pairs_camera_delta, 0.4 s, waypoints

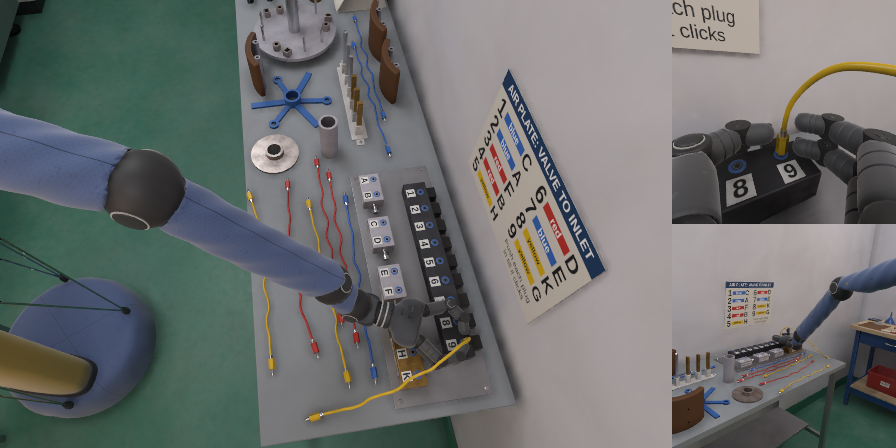R 292 259 948, 96 29 -6, -28 85 -45, 20, tips 0 -22 159, 15 21 160, -15 21 160. Base. Camera 1041, -1 -47 -88

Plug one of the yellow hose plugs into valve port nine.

position x=+6 y=+1 z=-1 rotation rx=+0.1 ry=-0.1 rz=-0.2 grip=-12 thumb thumb_x=+0 thumb_y=+6 thumb_z=+0 index index_x=+0 index_y=-8 index_z=+0 middle middle_x=+0 middle_y=-8 middle_z=+0 | base forward=+0 left=+0 turn_left=+0.0
